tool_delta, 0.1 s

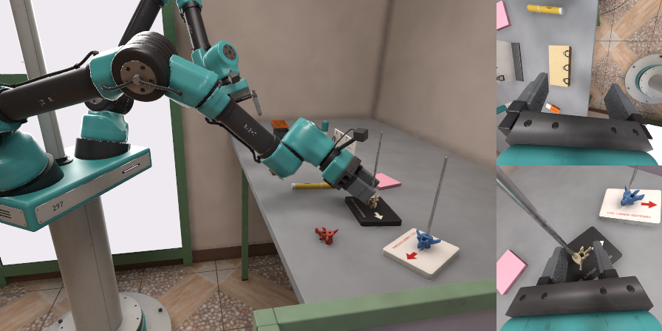R 279 319 661, 76 52 -40, -48 3 -88, 45. L -16 216 943, 34 87 -35, -94 34 -6, 94. Camera 376, 0 37 93, 100 0 0

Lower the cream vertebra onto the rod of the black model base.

R517498468500500500500
